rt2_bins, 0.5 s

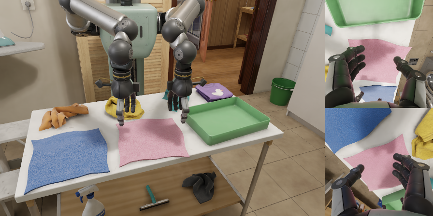R 652 -89 912, 0 0 -100, -95 33 0, 68, tips 0 -45 145, 23 41 146, 0 41 146, -23 41 146. L 672 116 909, 0 -1 -100, 100 1 0, 69, tips 0 45 145, 23 -41 146, 0 -41 146, -23 -41 146. Base. Camera 1380 -141 1374, -83 22 -51, 24 97 3

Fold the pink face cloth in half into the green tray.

0 139 128 102 128 129 165 154 128 131 128 128 122 128 128 122 128 128 122 128 133 125 107 128 128 128 153 128 120 128 128 134 128 128 134 128 128 134 128 128 128 128
